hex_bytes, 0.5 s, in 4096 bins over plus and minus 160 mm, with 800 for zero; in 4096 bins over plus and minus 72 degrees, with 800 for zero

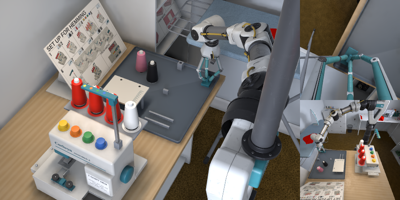R 257 1454 1525, 0 100 0, -88 0 47, 12, tips 0 -15 199, 11 6 200, -9 6 200. Base. Camera 2243, 0 72 69, 100 0 0

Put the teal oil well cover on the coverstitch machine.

7F58036DA800800800FFF8008737D574C79E7B788E7AE7BF800800800
